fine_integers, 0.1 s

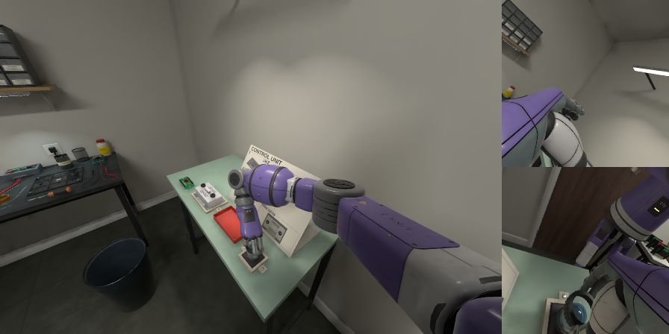R 471 -162 84, 0 1 -100, -99 11 0, 48, tips 15 15 124, 24 78 125, 7 78 125, -10 43 56. L 479 310 409, 36 -92 -13, -89 -31 -34, 96, tips 15 12 123, 21 -106 124, 4 -106 125, -13 -107 122. Base. Head -20 30. Camera 141 -31 584, 81 -30 -50, -34 -94 0
47130,-16192,8441,-20927,23380,79,4835,1486,1473,12393,2367,7792,12510,668,7824,12541,-1007,4260,5619,47896,31047,40936,14484,-14082,16234,9600,1504,1199,12309,2111,-10564,12424,397,-10617,12531,-1255,-10692,12153,0,0,0,-3512,5231

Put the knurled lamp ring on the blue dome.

47171,-16091,6941,-20886,23335,84,3364,1593,2983,12187,2288,7125,12425,658,7020,12351,-1003,4214,5636,47904,31052,40935,14482,-14079,16234,9600,1502,1195,12310,2112,-10563,12425,397,-10616,12531,-1257,-10692,12153,-5,-21,1,-3514,5233
